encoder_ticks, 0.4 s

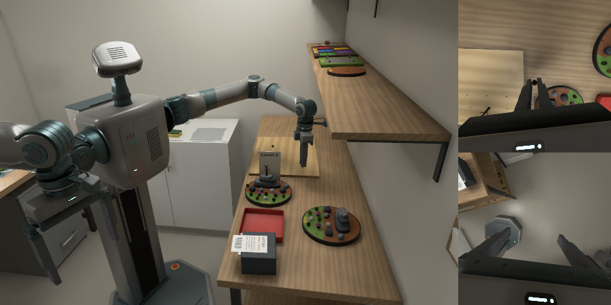R joints -9 120 20 118 -60 84 -147, 433 -443 322, 0 0 -100, 0 -100 0, 128. L joints 101 72 -106 99 92 -84 59, 546 522 105, -1 1 -100, 55 -84 -1, 15. Torso joints 717. Base. Camera 975 -660 780, -52 73 -44, 83 55 -6
1950,3412,2270,3386,1370,3007,381,128,3193,2870,838,3174,3095,1096,2723,15,717,0,0,2048

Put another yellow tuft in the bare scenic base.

1952,3411,2270,3385,1371,3009,380,128,3153,2683,856,3022,3124,1124,2748,12,716,0,0,2048
